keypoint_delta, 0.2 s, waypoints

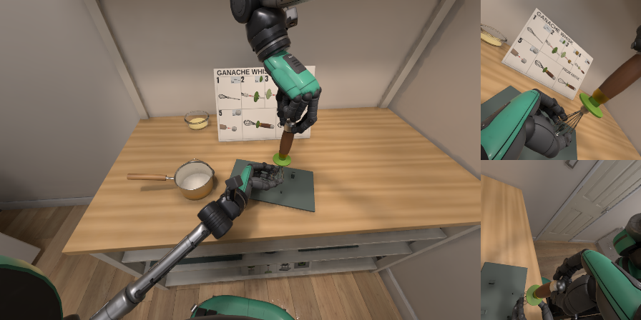R 108 221 324, -2 100 -3, 76 0 -65, 16, tips 15 30 124, 24 60 125, 6 62 126, -10 42 56, -22 42 51. L 99 402 324, 93 25 25, 26 -1 -97, 21, tips 15 -27 124, 22 -62 125, 3 -64 126, -12 -56 122, -28 -59 109. Base. Head 9 41. Camera 521, -1 72 69, 100 1 0

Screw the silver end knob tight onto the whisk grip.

R501500500507500491488501509t500499500i500501500m500500501r500499500l501499501 L500500500497501515504500486t501475491i499511497m501518490r500497502l500500500 B500500500
